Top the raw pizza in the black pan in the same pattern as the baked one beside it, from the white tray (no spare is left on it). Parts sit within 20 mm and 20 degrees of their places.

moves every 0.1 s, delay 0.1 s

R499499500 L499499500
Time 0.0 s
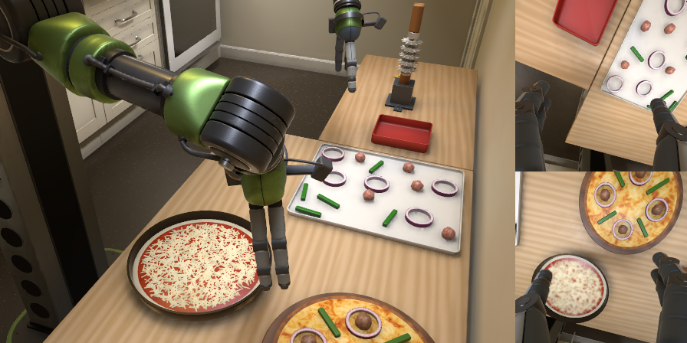C535 R506614373514599503499503400126t500425646i512574647m488574647e428547403 L552614512509599491498491400126t500575645i512426647m488426647e462552536

B500495500
B499483500
B498468500
B497459500
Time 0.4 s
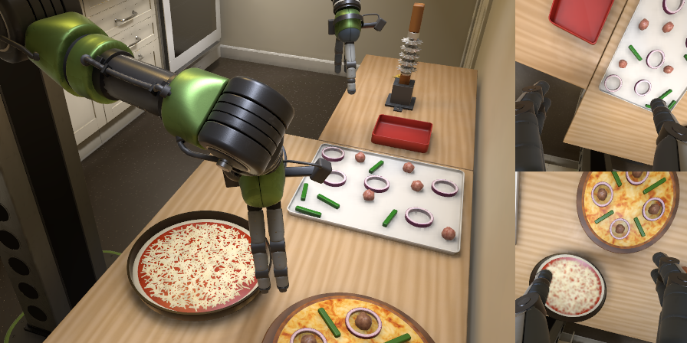C535 R503613366514599502499502400126t500425646i512574647m488574647e425546397 L550614505508599491498491400126t500575645i512426647m488426647e459552529

B497460500
B498469499
B499484499
hold
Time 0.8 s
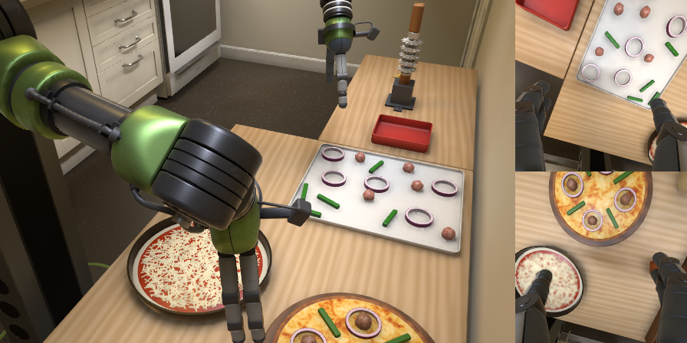C535 R497614351515599504499504400126t500425646i512574647m488574647e420546384 L544613490509599492498493400126t500575645i512426647m488426647e454552517

hold
hold
hold
hold
